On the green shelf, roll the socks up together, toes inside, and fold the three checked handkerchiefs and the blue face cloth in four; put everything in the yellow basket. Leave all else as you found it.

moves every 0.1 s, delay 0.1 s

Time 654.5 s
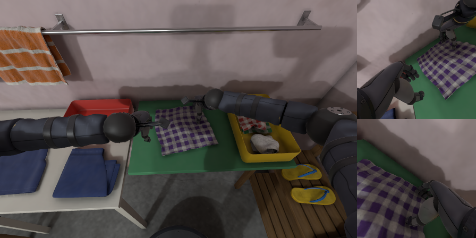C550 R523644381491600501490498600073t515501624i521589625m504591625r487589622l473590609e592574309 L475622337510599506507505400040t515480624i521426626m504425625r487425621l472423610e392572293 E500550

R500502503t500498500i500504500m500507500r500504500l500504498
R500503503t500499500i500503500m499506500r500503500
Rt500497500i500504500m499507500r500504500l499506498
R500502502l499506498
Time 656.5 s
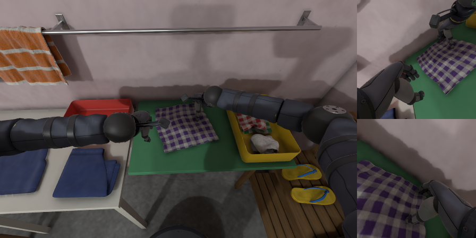C550 R523644384491600500490499600080t515501626i521593627m504600625r487596622l473596606e590574310 L475622337510599506507505400040t515480624i521426626m504425625r487425621l472423610e392572293 E500550

R501500500t500498499r500499500
R501495500t500497499i500502499l499502499
R500489500m500499500r500498500
R500486499m500499500r500499500
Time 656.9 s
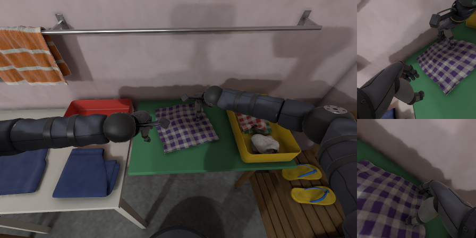C550 R523643384492600500490499600084t515499625i521596626m504601625r487595622l474592608e590574309 L475622337510599506507505400040t515480624i521426626m504425625r487425621l472423610e392572293 E500550

R502486496t500497500i500502500r500502500l499505498
R503487494t500498500i500501500m500497500r500504500l499506498
R504489491501499501500l499506498
R505491488501498501500t500503500i500497500m500495500r500499500l499502499
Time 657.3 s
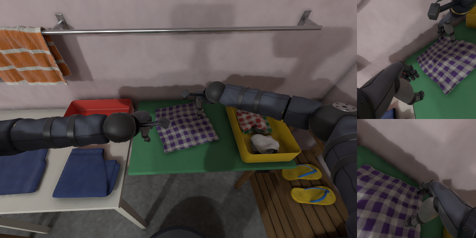C550 R524637382492600501490499600087t515496625i521598625m504599625r487596622l473594607e593571309 L475622337510599506507505400040t515480624i521426626m504425625r487425621l472423610e392572293 E500550

R505492485t500504500m500499500
R506491484500498500500t500501500m500497500l500497501
R507491484t500502500i500497500m500496500r500496500e515493493
R506492485501498501500t500502500i500496500m500495500r500496500l500498501e514494493
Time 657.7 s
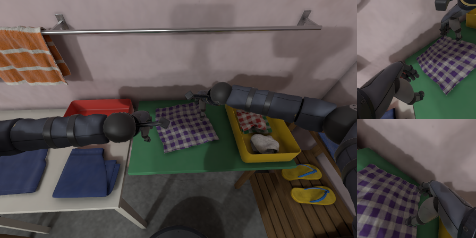C550 R526633376491600502488497599081t515499625i521595626m504596625r487595622l473593608e599570306 L474622337510599506507505400040t515480624i521426626m504425625r487425621l472423610e392572293 E500550

R506492485i500496500m500495500r500496500e514495492
R506492484500498500500t500504500i500496500m500495500r500496500l499499500
R506491484500498500500t500502499i500496500m500495500r500496500
R506491485t500508499i500496500m500495500r500496500l499496500
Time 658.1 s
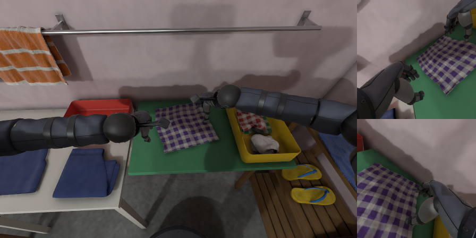C550 R529629369490599502485496599073t515502625i521590626m504590625r487590622l473590609e606568302 L474622337510599506507505400040t515480624i521426626m504425625r487425621l472423610e392572293 E500550

R506492485501499501500t500503500i500496500m500496500r500496500l500497500
R506492484501498501500t500505500i500495500m500495500r500495500l500495500
R506492484500498500500t500505500i500495500m500496500r500495500
R506492487500498500500t500504500i500495500m500496500r500495500l500497500
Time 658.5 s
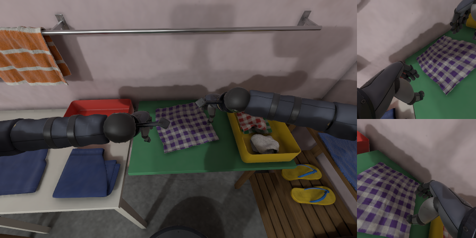C550 R532626363489599504483495598062t515507625i521585625m504584625r487585622l473585609e612566298 L474622337510599506507505400040t515480624i521426626m504425625r487425621l472423610e392572293 E500550

R504494490t500504500
R502497493t500503500
R501499497t500510499i500495499m500497499
Rt500502500i500498500m500499500
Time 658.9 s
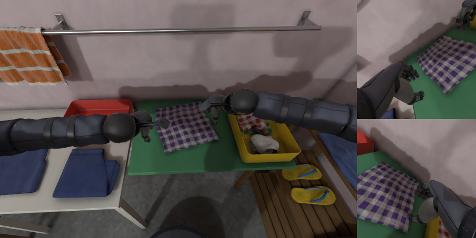C550 R534623358489599504481494598052t515513624i521580626m504580625r488580622l473582609e615565295 L474622337510599506507505400040t515480624i521426626m504425625r487425621l472423610e392572293 E500550

Ri500501500
Ri500502500
R500501499500499500500t500499500i500501500m500499500r500499500l500499500 L503501500m500501500l500501500
R501503497500498500500i500499500 L507504500500499500500
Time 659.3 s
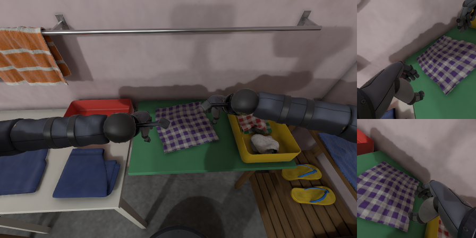C550 R534623358489599503481495598049t515515624i521579625m504579625r488580622l473582609e616565295 L475622337510599506507505400040t515480624i521426626m504425625r487425621l472423610e392572293 E500550

R502507495499497500500t500502500r500497500l500497500 L512507500500497500500t500499500i500501500r500501500
R502509493499496499500t500508499i500496500m500498500 L518510500499496500500
R502511492499495499500t500501500i500499500m499500500r500496500l500496500 L521512501499496500500t501498500i500502500m500501500l500501500
R503511492499494500500t500506500i500497500m500498500e504499496 L521512501499496501500t501494499i500504499m500502499r500501500e524509514
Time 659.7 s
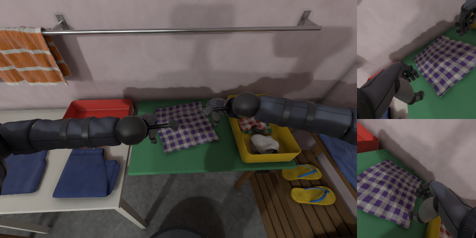C550 R534626355490599502476496597043t515519624i521577625m504577625r488578622l473580609e617566294 L481626337510599505511504401038t515480624i521427625m504426625r487426621l472424610e397575296 E500550

R502511491499494500500t500501500i500497500m500497500r500497500l500497500 L521512500499496501500t500499500i500502500m500501500r500502500l500502500e524509513
R502511491500495499500t500502500i500498500m500499500r500498500 L521512500499496500500t500494500i500504500m500502500e524510511
R502513492499495499500t500507499i500495500m500497500r500497500l500497500 L519513500499496500500t500501500i500499500m500500501
R501513493499495499500t500499500i500499500m499500500 L517514501499497500500t500495500i500503500m500502500
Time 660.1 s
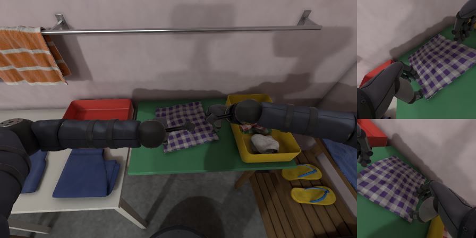C550 R535631351490600500468497595039t515521624i521574625m504575625r488574622l473576609e618566292 L490631337509600504517503402031t515475624i521430625m504428625r487428621l472426610e408579302 E500550

R501516495499496499500t500505499i500497499m500498499 L513517501499498500500t500503501i500498500m500501500
R501519497t500498501i500499500m500497500 L508520500
R500519498t500504500i500498500m500499500 L504518500
R500515499t501509499i500495500m500498500 L501515499501500500500
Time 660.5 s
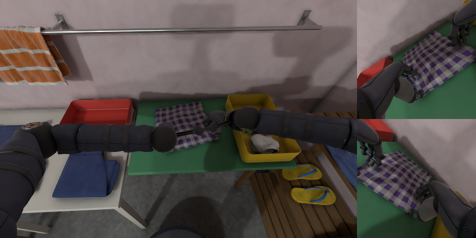C550 R536639349491600498463499593033t515524624i521571625m504573625r488572622l473574609e618569291 L495639337508600503520501402033t515477625i521429625m504429625r487428621l472426610e415584303 E500550

R500509500t500498500i500500501m500499500 L500510499
R500504500i500502500 L500504500
hold
Ri500501500
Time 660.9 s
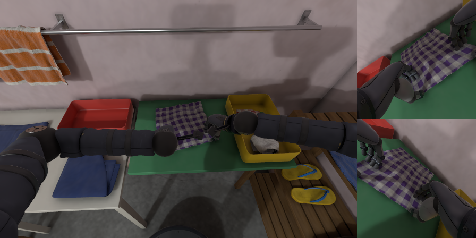C550 R536642349491600498463499593032t515524624i521571625m504572625r488572622l473574609e618571291 L495642337508600504520502402034t515478625i521429625m504429625r487428621l472426610e416587302 E500550

hold
R500501499 L499502500
R500504499 L499504500499500500500
R500505499 L500504499
R499502500
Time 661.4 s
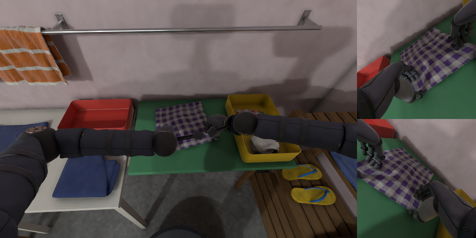C550 R536643349491600498463498593034t515522624i521571626m504572625r488572622l473574609e618572291 L495643337508600503520502402034t515478625i521429625m504429625r487428621l472426610e416587302 E500550

L500501500
R500501500
R500502500m500500501 L500502500
Lt500501499
hold
R500503500500500500500 Lm500499500
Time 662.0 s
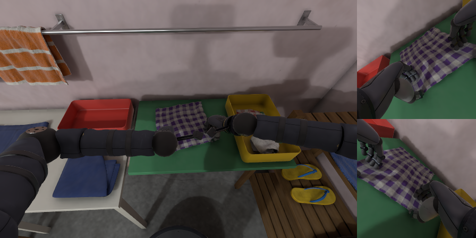C550 R536644350491600499463498593034t515522624i521571626m504571625r488572622l473574609e617572291 L495644338508600503520501402033t515477624i521429625m504429625r487428621l472426610e416587302 E500550

hold
hold
Rt500502500i500498500m500499501r500497500l500497500 Lt500498500i500502500m500501500r500506500l500506500
R500503500500501501500t500506499i500496499m500499500r500493500l500493500 L500502501t501492499i500505499m500502500
Rt501512498i500493499m500497500 L500502501501499500500t501486497i500508498m500504499
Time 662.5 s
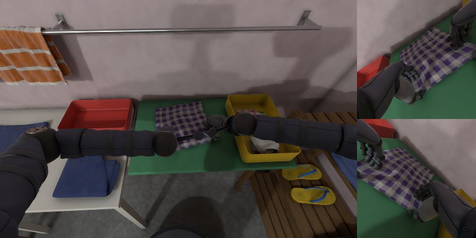C550 R536644350491600499463498593033t515522624i521571626m504570625r488572622l473574609e617572291 L495644338508600503520502402034t515478624i521429625m504429625r487429621l472427610e416588302 E500550

R500502500500500500500t501517496i500491498m500496499r500495500l500495500 L500502501502499500500t501485497i500508498m500504499r500502500l500502500
R499502501501500500500m500496499r500497500 L500502501502500501500t501489497i500506499m500505499r500502500l500502500
R499502501502500501500t501509498i500494499m500495500r500497500l500496500 L499501502502500501500t500494499i500504500r500503500l500503500
R499501501502500501500t501505499i500496499m500496500r500496500 L499501502502500500500t500496499i500503500m500504500r500503500l500504500
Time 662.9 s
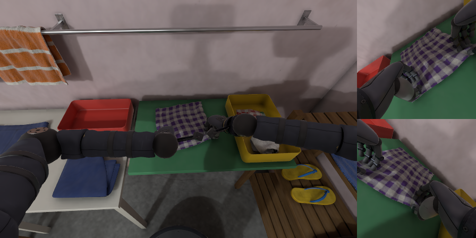C550 R536644350490600501464496593011t516538621i521561624m504566624r488565622l473567609e617573290 L495644338508600506520504402012t516462621i521438623m504433624r487434621l472432610e416588302 E500550

R500501501502501501500i500496499m500497500l500496500 L499501502503499500500t500497500i500503500m500503501r500503500l500504500
R499502502503501501500t500504500i500496500m500497500r500496500l499497500 L499501502504499501500t500500501i500501500r500503500
R500502502504500502500i500497500m500497500l499497500 L500501501504500501500t500498500i500502499m500502500r500503500l500503500
R500502502504500502500t500504499i500497500r500497500l500497500 L500501501504500501500t500496499i500504499m500503500r500503500l500503500
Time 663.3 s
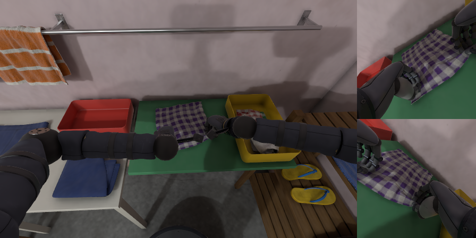C550 R535644351489599505465492593002t517542620i521557623m504561623r488560622l473562609e618575290 L495644339507599511521509403004t516459620i521441623m504438624r487438621l472437610e417589302 E500550

R500502501504501501500t500505498i500495499m500497500r500497500l500496500 L500501502504500501500r500503500
R500502501504501501500t500505498 L500501502504499501500t500496499m500502500l500502500
R500502502504500502500t500505498r500498500 L500502502504499500500i500503500m500502500r500502500l500502500
R500502502503500502500t500506498i499494498m500498500r500498500l500498500 L500502502504500500500r500502500
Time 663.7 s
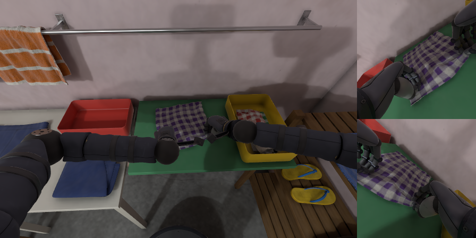C550 R535644352486598511466485593000t516543621i521557624m504557623r488556622l472558609e618577288 L495644340505598517521515404000t516456620i521444623m504442623r487442621l472440610e418589302 E500550

R500502502502501501500 L500501501503500501500t500497499l500502500
R500503502502500501500 L500502501502500501500t500496499i500504499m500501501r500502501l500502500
Rt501506498i500493498 L500502502501500500500t500495499l500502500
Rm500499500
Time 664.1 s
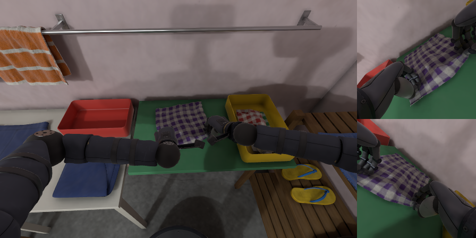C550 R534644352484598515466480592000t516543621i520557624m504556623r488554621l472556609e619579286 L495645341504598522521520404000t516455620i521445623m504444623r487445621l472442610e418590302 E500550

R501502501500501500500t501506498l500499500 L500503501t501495499i499505499m500501501r500501500l500502500
Rt501507498m500498500r500499500 Lt501495498m500501500r500501500
R500503501 L500503500t501494498i499506498m500501500r500501500l500502500
Ri499492498l500499500 Lm500501500r500502500
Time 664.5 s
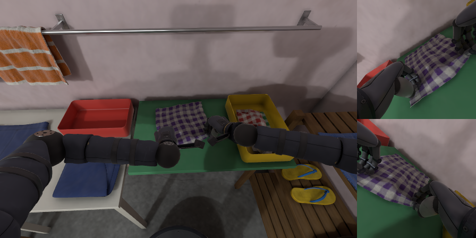C550 R534644353484597516467479592000t516544621i521557625m504556624r488553622l472555609e619579286 L495644341504597522522521405000t516455621i521445624m504446623r487447621l473445610e418590302 E500550

Rt501507497r500499500 Li500506498
Rt501508497m500498499l500499500 Ll500501500
Ri500491497m500497500r500499500l500499500 Li500507498m500501500
Lt501494498
Rr500499500
R501503500t501509497l500499500 Lt501493497m500502500l500501500
R501501499500500500500 L500501499500500500500r500501500
R500499498501500500500r500499500 L499498497501500500500
R499495497502500500500i499490497m501497499l500499500 L499494496502500500500r500501500
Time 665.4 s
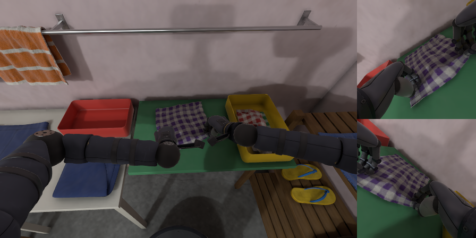C550 R534644352484597516466479592000t516544622i522556625m504555624r488552622l473553609e619579286 L495644341504597523521521405000t516454621i521446625m504447623r487448621l473447610e418590302 E500550

R499490496502500501500 L499490496502500500500
R499489496503500501500t501509497m500497499r500499500 L498489496503500500500
R498490495503500500500t501510496m500497499l500499500 L498490495503500500500t499506504i500501501m500500502r500503500l500504500
R498494497 L498495496t499504504i500503501m500502502r500504500
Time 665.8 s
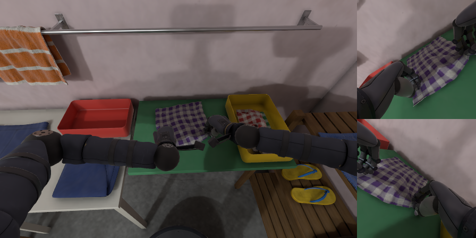C550 R534641351483597520467475591000t516544622i522556626m504554624r488551622l473552609e620579284 L494641339504597526521525405000t516454621i521446625m504448623r487449621l473447610e417590301 E500550

R499498499t501511496i498490496m500496499r500499500 L499499499i500504500r500499500l500499499
Lt501497499m500501500r500498500
R500500500 L500500500t501489496i499507498m500503499l500497500
Ri500489496l500499500 Lt502486495i499508497m500504498
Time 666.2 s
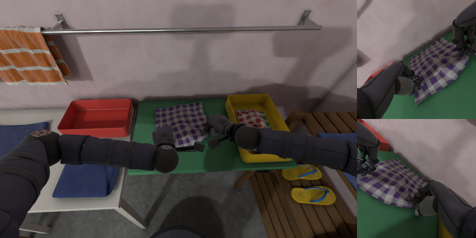C550 R533639350483596521467474591000t515544622i521556626m504553625r488550622l473552609e621579283 L493639338504596527521526406000t515459625i521448626m504449626r487450621l473448609e417590301 E500550

Rr500499500 Lt501494498i499505498m500502499
Lt501497499i500503499m500501500r500499500
L500500500499500500500t501499500i500502499m500499500r500498500l500499500
L500500500497500500500t501507500i500492500m500492500r500492500l500495500
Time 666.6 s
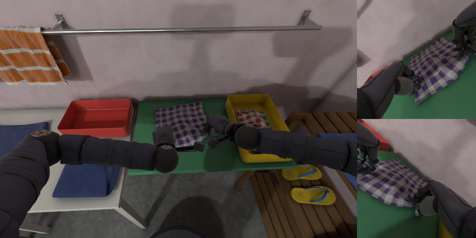C550 R533639350483596521467474591000t515544622i522555626m504553625r488549622l473551609e621579284 L493639338504596527521525406000t514457624i521448626m504449625r487449621l473447609e417590301 E500550

L500500500496500500500t501504500i500496500m500497500r500497500l500498500
L500500499496500499500t500509500i500491500m500491500r500491500l501494500
L500500499496500499500t500503500i500499500m500498500r500498500l500497500
L500500500496500500500t500509500i500493500m500491500r500491500l500493500
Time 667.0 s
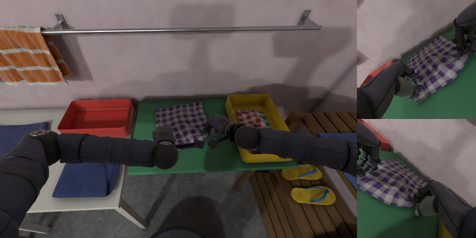C550 R533639350483596521467474591000t515544622i522555626m504553625r488549622l473551609e621579284 L493639338504598521522520404007t515464624i521441626m504442625r487442621l473442609e416589301 E500550

L501500500496500500500t500502500i500499500m500499500r500499500l499496500
L501500499496500499500t500509500i500492500m500491500r500492500l500493500
L500500500496500500500t500501500i500499500m500499500r500499500l500497500
L500500500496500500500t500509500i500492500m500491500r500491500l500491500
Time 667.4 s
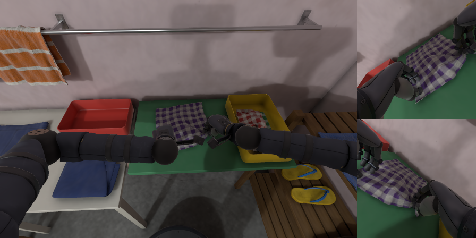C550 R533639350483596521467474591000t515544622i522555626m504553625r488549622l473551609e621579284 L494639337505599515522514403020t515470624i521436626m504436625r487435621l473435609e416589301 E500550

L501499500496500499500t500501500i500499500m500499500r500499500l500497500
L500500499496500499500t500509500i500492500m500492500r500492500l500491500
L500501499496500500500t500501500i500499500m500499500r500499500l500499500
L500503500497500500500t500506500i500494500m500494500r500494500l500494500
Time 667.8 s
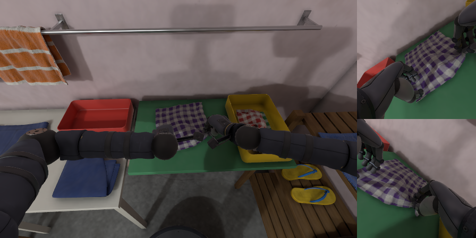C550 R533639350483596521467474591000t515544622i522555626m504553625r488549622l473551609e621579284 L494640337506599509522507403031t515476624i521430626m504430625r487430622l473428610e416588301 E500550

L500504500497500500500
L500505500497500500500
L500506500498500499500
L500506500
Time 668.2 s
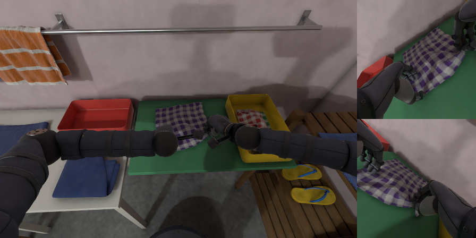C550 R533639350483596521467474591000t515544622i522555626m504553625r488549622l473551609e621579284 L494642337506600504522503402039t515480624i521426626m504426625r487425622l473424610e416589301 E500550

L500504500499500500500
L500502500
hold
hold
hold
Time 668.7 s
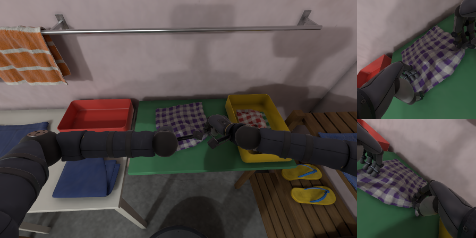C550 R533639350483596521467474591000t515544622i522555626m504553625r488549622l473551609e621579284 L494643337506600503522502402040t515480624i521426626m504426625r487425622l473424610e416590301 E500550

L500501500
L500502500
L500503500
L500504500
hold
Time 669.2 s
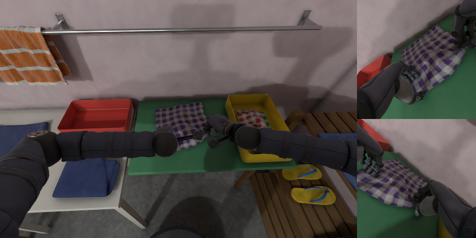C550 R533639350483596521467474591000t515544622i522555626m504553625r488549622l473551609e621579284 L494644337506600503522502402040t514481624i521426626m504426625r487425622l473423610e416590301 E500550

Lt501500500
Lm501500500
hold
Lm501499500
hold
Lt502500501
hold
Lm499499501
Lm499500501
Lm499500500
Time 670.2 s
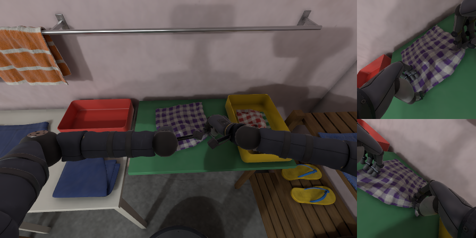C550 R533639350483596521467474591000t515544622i522555626m504553625r488549622l473551609e621579284 L494644337506600503522502402040t514480625i521426626m504426625r487425622l473424610e416590301 E500550

Lt502498500i500502500m500502500r500502500
L499503501501500500500t501496499i500503499r500507500l500507500
Lt501491499i499505499
L499503502502500500500t501485497i499508498m500503499
L499503502t501481495i499510498m500505498r500502500
L499503502502500501500t501484496i500509499m500506499r500502500l500502500
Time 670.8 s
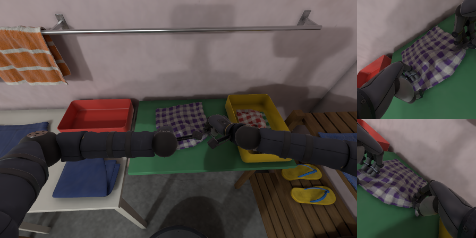C550 R533639350483596521467474591000t515544622i522555626m504553625r488549622l473551609e621579284 L494644338507600504521503402028t515473624i521431625m504428625r487432622l473430610e416590301 E500550

L499502502503499501500t501490497i500506499r500503500l500503500
L499502501503499500500t501494499i500504499m500504500r500504500l500504500
L499502501503500500500t500496499i500504499m500504500r500504500l500504500
L499503502503500501500t500497500i500504500m500504500r500504500l500504500
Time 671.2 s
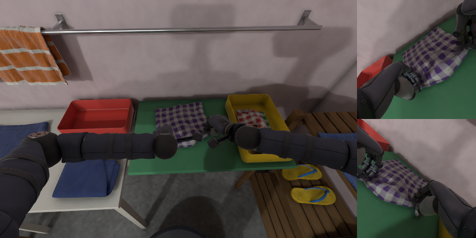C550 R533639350483596521467474591000t515544622i522555626m504553625r488549622l473551609e621579284 L493644339506599508522507403005t517457619i520441623m504434624r487435622l473433610e416590300 E500550

L500503502503500501500t500496499i500504500m500503500r500503500
L500503501503500501500t500495499i500504499m500503500r500503500l500503500
L499503501503500501500t500495499i500505499m500503500r500503500l500503500
L499503502503499501500t500495498i500506498
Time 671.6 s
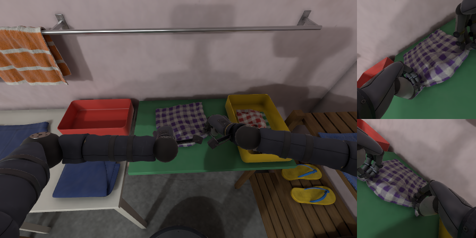C550 R533639350483596521467474591000t515544622i522555626m504553625r488549622l473551609e621579284 L493644340504599514522512403000t516456620i521442624m504439623r487439622l473437610e416591300 E500550

L499504502503499501500t500495498i500507498m500502500r500502500l500502500
L499504501503500501500t501495498m500502500r500502500l500502500
L499503501503500500500
L499504501502500500500t501494498i499508498
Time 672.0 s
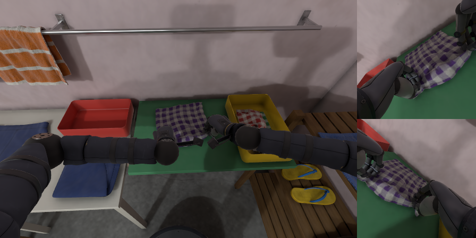C550 R533639350483596521467474591000t515544622i522555626m504553625r488549622l473551609e621579284 L493645341503598519522518404000t516455620i521441624m504441623r487443621l473440610e417592300 E500550

L499504502502500501500l499501500
Lm500502500
Lt501493498i500509497r500501500l500501500
L500504500500500500500
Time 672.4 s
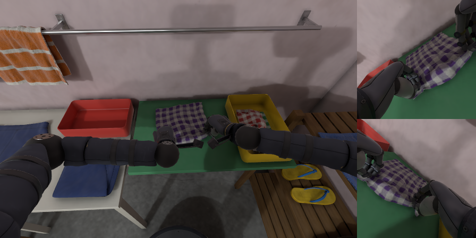C550 R533639350483596521467474591000t515544622i522555626m504553625r488549622l473551609e621579284 L493645342502597522522521405000t516455620i520442625m504442623r487444621l472442610e417592300 E500550

Ll500501500
Lt501492497r500501500
Lm500503499
Li499510497
hold
L499504500l500501500
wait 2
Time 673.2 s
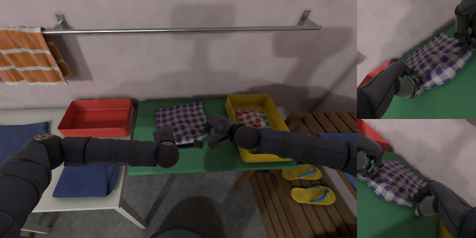C550 R533639350483596521467474591000t515544622i522555626m504553625r488549622l473551609e621579284 L493644342502597523522522405000t516455620i521442625m504442624r487445621l472443610e417592300 E500550

L499501500
L499498500
L500495501t501491497r500501500
L500492501
L500491500i500510497m500502500l500501500
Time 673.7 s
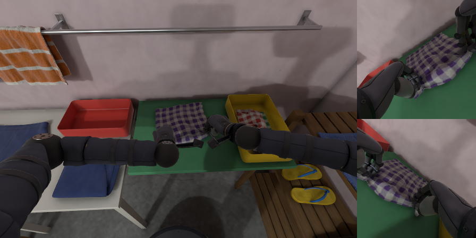C550 R533639350483596521467474591000t515544622i522555626m504553625r488549622l473551609e621579283 L493643341502597522522521405000t516455621i521442625m504443623r487445621l472443610e417592300 E500550

L500491500i500511496
L500494500t501491496m500503499r500501500
Lt501490496i499511496l500501500
hold
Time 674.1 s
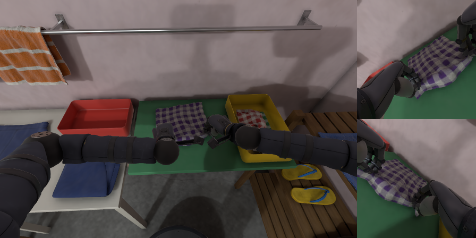C550 R533639350483596521467474591000t515544622i522555626m504553625r488549622l473551609e621579284 L493640341502597522522521405000t516455621i522442625m504444624r487446621l472444610e417591301 E500550

hold
R500499497 L500499497501500500500
R500499494 L499498493502499500500
R499498491 L498497489502499499500
R498497488 L499496487503499499500
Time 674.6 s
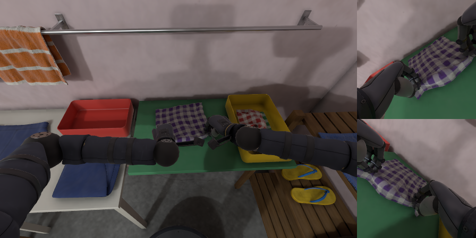C550 R533639349483596521467474591000t515544622i522555626m504553625r488549622l473551609e621579283 L493639340502597524523523405000t516455621i522442625m504444624r487447621l472445610e417591300 E500550

R498497487 L498496486e500501499
R499498487500499500500 L498497486502500500500
R499499487 L498498487501499500500
R497499487 L498499486
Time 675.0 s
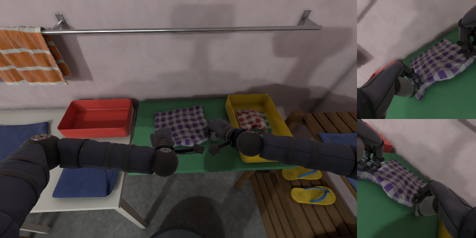C550 R533638343483596521466474591000t515544622i522555626m504553625r488549622l473551609e623579281 L492638334503596527524526406000t516455621i522442625m504444624r487447621l472445610e416592299 E500550

R497498487500499501500 L498498486
R497499487 L497499486
R497499487500499500500 L497499486500499500500e500502499
R498499488 L497499486e501501499
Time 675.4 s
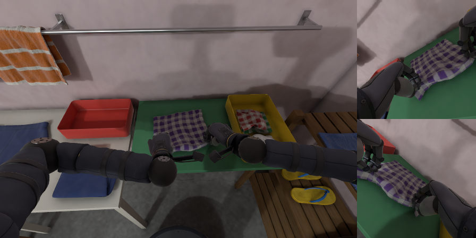C550 R532637337482596521465474590000t515544622i522555626m504553625r488549622l473551609e624580278 L491637328503596527525526407000t516455621i522442625m504444624r487447621l472445610e415594298 E500550

R498499488 L498499487
R497499487500499500500 L498499486500499500500
R497499486 L497499486
R497499487 L497499486
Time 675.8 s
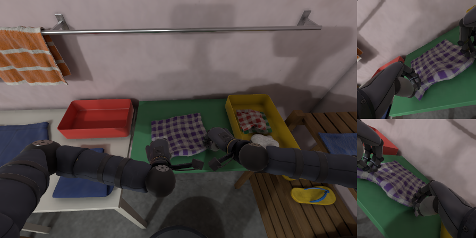C550 R531637332482596521464474590000t515544622i522555626m504553625r488549622l473551609e624581277 L490637322502596528526526407000t516455621i522442625m504444624r487447621l472445610e415595297 E500550

R497499488500499500500 L497500486
R497499488 L497500486499499500500
R498500490e501499500 L498499489
R499500493 L499499493
